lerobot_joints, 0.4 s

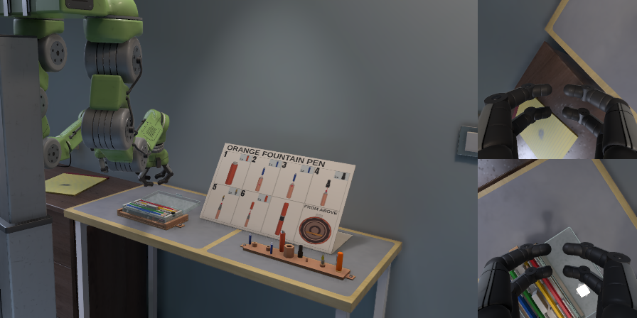R joints -39 -17 61 59 37 -99 90, 442 134 95, 20 31 -93, 93 -36 8, 14, tips 18 -15 130, 18 15 130, -18 15 130, -18 -15 131. L joints 30 -34 44 98 25 -87 46, 439 408 101, 49 29 -82, -48 -70 -53, 14, tips 18 15 131, 18 -15 130, -18 -16 130, -18 15 130. Torso joints 805. Base. Camera -568 -1238 598, 71 67 -23, 69 -72 4
{"right_j1.pos": -39.2, "right_j2.pos": -16.8, "right_j3.pos": 61.1, "right_j4.pos": 59.5, "right_j5.pos": 37.2, "right_j6.pos": -99.4, "right_j7.pos": 90.1, "right_grip.pos": 11, "right_thumb_x.pos": 18.4, "right_thumb_y.pos": -15.2, "right_thumb_z.pos": 130.1, "right_index_x.pos": 18.4, "right_index_y.pos": 15.1, "right_index_z.pos": 130.4, "right_middle_x.pos": -18.4, "right_middle_y.pos": 15.2, "right_middle_z.pos": 130.5, "right_ring_x.pos": -18.4, "right_ring_y.pos": -15.2, "right_ring_z.pos": 130.5, "left_j1.pos": 30.3, "left_j2.pos": -34.3, "left_j3.pos": 44.4, "left_j4.pos": 97.7, "left_j5.pos": 25.3, "left_j6.pos": -86.8, "left_j7.pos": 46.5, "left_grip.pos": 11, "left_thumb_x.pos": 18.4, "left_thumb_y.pos": 15.3, "left_thumb_z.pos": 130.7, "left_index_x.pos": 18.4, "left_index_y.pos": -15.0, "left_index_z.pos": 130.4, "left_middle_x.pos": -18.4, "left_middle_y.pos": -15.6, "left_middle_z.pos": 130.4, "left_ring_x.pos": -18.4, "left_ring_y.pos": 15.2, "left_ring_z.pos": 130.5, "t1.pos": 804.8, "forward.pos": 0.0, "left.pos": 0.0, "turn_left.pos": 0.0}

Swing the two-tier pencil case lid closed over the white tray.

{"right_j1.pos": -38.9, "right_j2.pos": -4.0, "right_j3.pos": 51.1, "right_j4.pos": 51.3, "right_j5.pos": 32.8, "right_j6.pos": -80.7, "right_j7.pos": 92.4, "right_grip.pos": 11, "right_thumb_x.pos": 18.4, "right_thumb_y.pos": -15.1, "right_thumb_z.pos": 130.1, "right_index_x.pos": 18.4, "right_index_y.pos": 15.2, "right_index_z.pos": 130.4, "right_middle_x.pos": -18.4, "right_middle_y.pos": 14.4, "right_middle_z.pos": 130.3, "right_ring_x.pos": -18.4, "right_ring_y.pos": -14.4, "right_ring_z.pos": 130.4, "left_j1.pos": 30.4, "left_j2.pos": -34.3, "left_j3.pos": 44.4, "left_j4.pos": 97.8, "left_j5.pos": 25.4, "left_j6.pos": -86.7, "left_j7.pos": 46.4, "left_grip.pos": 11, "left_thumb_x.pos": 18.4, "left_thumb_y.pos": 15.3, "left_thumb_z.pos": 130.7, "left_index_x.pos": 18.4, "left_index_y.pos": -14.5, "left_index_z.pos": 130.1, "left_middle_x.pos": -18.4, "left_middle_y.pos": -15.3, "left_middle_z.pos": 130.3, "left_ring_x.pos": -18.4, "left_ring_y.pos": 15.2, "left_ring_z.pos": 130.4, "t1.pos": 804.8, "forward.pos": 0.0, "left.pos": 0.1, "turn_left.pos": 0.0}
